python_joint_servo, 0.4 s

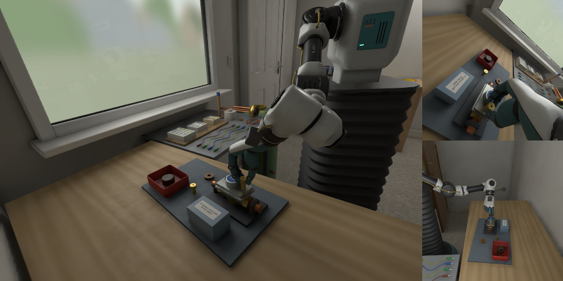R joints 49 6 45 -32 -107 108, 541 -389 114, 0 -1 -100, -48 -88 1, 9, tips 15 35 124, 24 59 125, 6 59 124, -10 43 56, -22 41 51. Torso joints 395. Base. Camera 962 -325 412, -87 -30 -40, -29 95 -8
arm.servo_j([0.847, 0.098, 0.791, -0.551, -1.869, 1.890])
arm.gripper.move(0.009)
arm.move_thumb(0.015, 0.035, 0.124)
arm.move_index(0.024, 0.059, 0.125)
arm.move_middle(0.006, 0.059, 0.124)
arm.move_ring(-0.010, 0.043, 0.056)
arm.move_little(-0.022, 0.041, 0.051)
torso.move(0.395)
base.move(0.000, 0.000, 0.000)

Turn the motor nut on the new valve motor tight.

arm.servo_j([0.776, 0.100, 0.921, -0.572, -1.834, 1.736])
arm.gripper.move(0.018)
arm.move_thumb(0.014, 0.030, 0.124)
arm.move_index(0.024, 0.064, 0.125)
arm.move_middle(0.006, 0.064, 0.125)
arm.move_ring(-0.010, 0.044, 0.056)
arm.move_little(-0.021, 0.041, 0.051)
